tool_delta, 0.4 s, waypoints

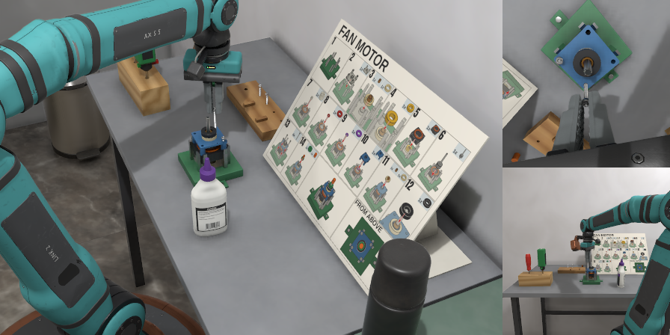R -74 749 1141, 0 100 0, -99 0 10, 8. Camera 889, 0 62 78, 100 0 0

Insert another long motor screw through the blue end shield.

R500501512500500499492
